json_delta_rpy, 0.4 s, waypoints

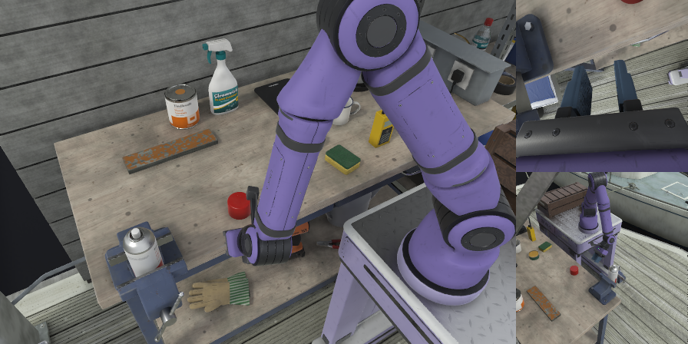R 614 -340 998, 1 -69 -73, -97 16 -16, 30. Camera 831 146 1737, -35 -62 -70, -87 49 0

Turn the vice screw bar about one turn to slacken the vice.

{"arm": {"position": {"x": 37.9, "y": 59.8, "z": 3.0}, "rotation": {"roll": -17.0, "pitch": 4.2, "yaw": 2.1}, "grip": 0.17}}
